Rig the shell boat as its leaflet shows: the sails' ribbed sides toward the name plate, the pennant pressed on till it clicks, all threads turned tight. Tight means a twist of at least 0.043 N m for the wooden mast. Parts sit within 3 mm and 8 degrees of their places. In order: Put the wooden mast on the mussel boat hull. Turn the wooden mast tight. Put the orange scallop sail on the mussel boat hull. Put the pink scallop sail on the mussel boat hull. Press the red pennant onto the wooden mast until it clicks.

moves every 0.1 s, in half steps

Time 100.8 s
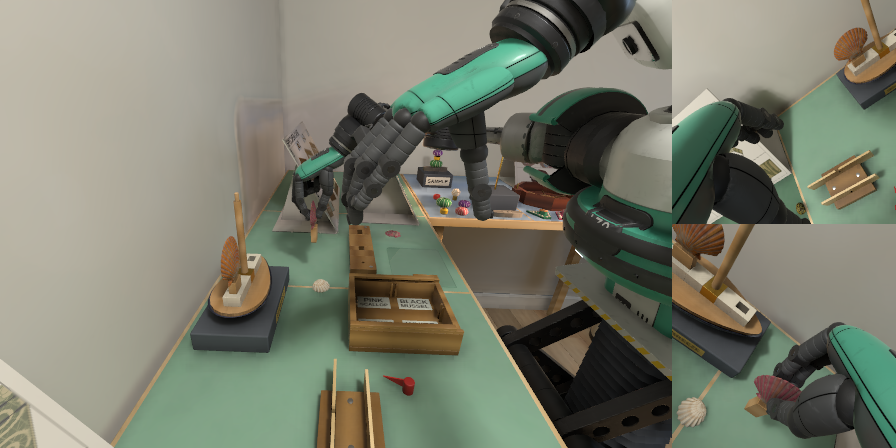C524 R489565401501600500400501497003t515538625i523557626m507556625r490542558l478541552e573532465 L522530317500600500600500498096t515512623i521394624m504394625r487393622l472396602e567519242

R420478433499498503500e425490430
R419478431e432486426
R421482439499498503500e440488424
R426492450e452494428
R434502466e464496440
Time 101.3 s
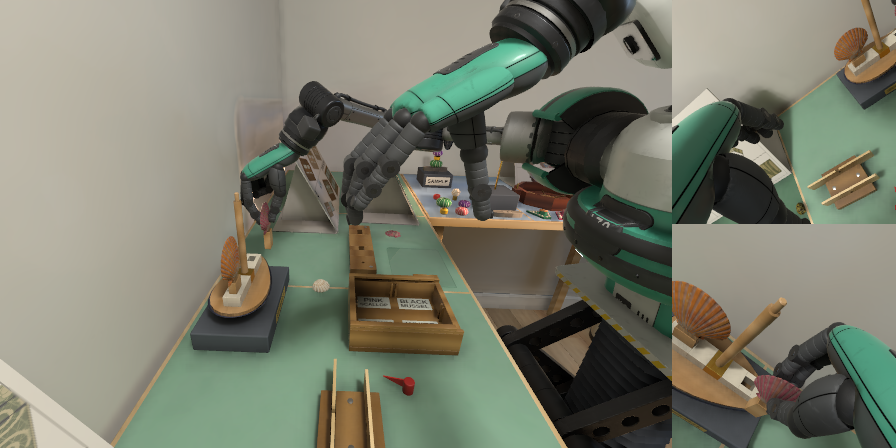C524 R469561385502600499400501495003t515538625i523557626m507556625r490542558l478541552e556529445 L522530316500600500600500498096t515512623i521394624m504394625r487393622l472396602e567519242

R448510481
R465512495
R484506500
hold
hold
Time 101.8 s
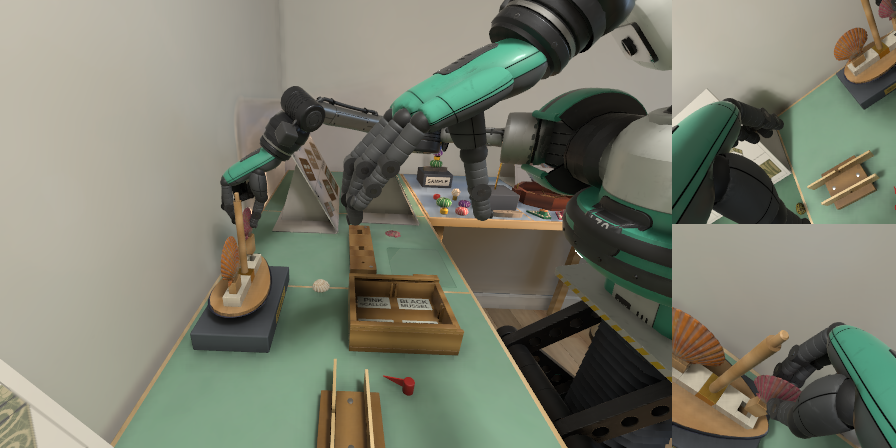C524 R462563383501600499400500496003t515538625i523557626m507556625r490542558l478541552e552529438 L522530316500600500600500498096t515512623i521394624m504394625r487393622l472396602e566519243

hold
R500502500
R500504500498498501500
R502506499497496502500
R503506501496496500500
